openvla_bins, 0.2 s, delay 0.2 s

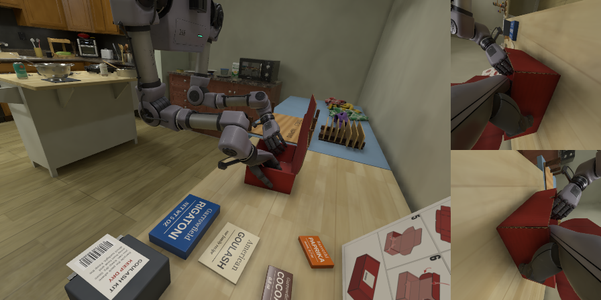R 154 114 696, 54 84 7, 36 -31 88, 6, tips 15 39 123, 22 60 125, 5 60 125, -12 59 122, -31 60 109. L 235 4 901, 56 82 10, 39 -37 84, 17, tips 15 -36 123, 22 -70 126, 5 -66 125, -12 -61 121, -31 -63 109. Base. Camera 1241, 7 -90 -44

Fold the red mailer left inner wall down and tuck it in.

128 128 128 128 128 128 0 128 128 128 128 128 128 128 128 128 128 128 128 128 128 128 128 128 128 117 136 137 0 128 128 128 128 128 128 128 128 128 128 128 128 128 128 128 128 128 128
